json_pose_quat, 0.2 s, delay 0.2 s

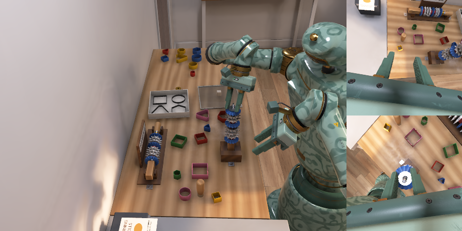R 451 -52 248, 26 25 -93, 69 -73 0, 27. L 466 191 287, 55 -33 -77, -49 -87 1, 43. Base. Camera 818 816 937, -13 -78 -61, -97 22 -6
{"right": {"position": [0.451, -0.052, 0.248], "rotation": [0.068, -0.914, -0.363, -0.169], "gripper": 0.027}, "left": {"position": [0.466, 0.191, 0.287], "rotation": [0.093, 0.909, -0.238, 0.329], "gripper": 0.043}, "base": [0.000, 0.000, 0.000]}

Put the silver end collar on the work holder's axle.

{"right": {"position": [0.449, -0.056, 0.247], "rotation": [0.103, -0.893, -0.355, -0.258], "gripper": 0.000}}
